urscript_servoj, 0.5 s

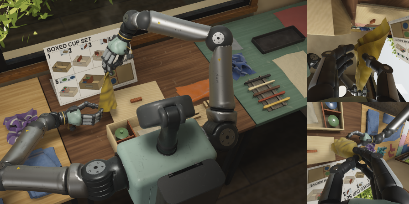R joints 137 19 -123 85 -34 62 87, 541 24 363, -15 51 -85, -10 84 53, 0, tips 0 -5 144, 23 -3 145, 0 11 150, -23 -3 145. L joints 70 63 -92 103 -9 46 -30, 515 94 144, 0 -99 -14, 100 0 1, 19, tips 0 19 145, 23 -18 146, 0 -18 146, -23 -18 146. Torso joints 614. Base. Camera -525 382 1554, 55 -30 -78, -42 -91 5
servoj([2.3986, 0.3358, -2.1402, 1.4850, -0.5980, 1.0881, 1.5245]) # right
rq_move(255) # right
set_thumb([0.000, -0.005, 0.144]) # right
set_index([0.023, -0.003, 0.145]) # right
set_middle([0.000, 0.011, 0.150]) # right
set_ring([-0.023, -0.003, 0.145]) # right
servoj([1.2222, 1.0964, -1.6098, 1.7961, -0.1632, 0.8102, -0.5210]) # left
rq_move(216) # left
set_thumb([0.000, 0.019, 0.145]) # left
set_index([0.023, -0.018, 0.146]) # left
set_middle([0.000, -0.018, 0.146]) # left
set_ring([-0.023, -0.018, 0.146]) # left
set_torso([0.614])
set_base([0.000, 0.000, 0.0000])

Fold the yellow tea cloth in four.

set_thumb([0.000, 0.002, 0.142]) # right
set_middle([0.000, -0.003, 0.145]) # right
rq_move(243) # left
set_thumb([0.000, 0.012, 0.145]) # left
set_index([0.023, -0.009, 0.146]) # left
set_middle([0.000, -0.010, 0.146]) # left
set_ring([-0.023, -0.011, 0.146]) # left
set_base([0.000, 0.000, 0.0001])
